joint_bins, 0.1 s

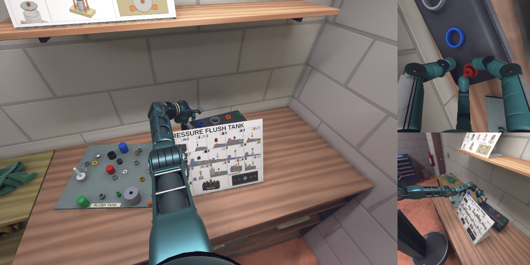R joints -15 62 30 -63 -60 -107, 770 40 166, 36 -31 -88, -67 58 -47, 27, tips 0 -23 152, 20 12 152, -17 10 151. Torso joints 683. Base. Camera 111 -1 751, 71 0 -70, 0 -100 0

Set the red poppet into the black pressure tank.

128 125 143 134 123 116 54 128 128 128 126 128 128 127 129 129 128 128 128 128
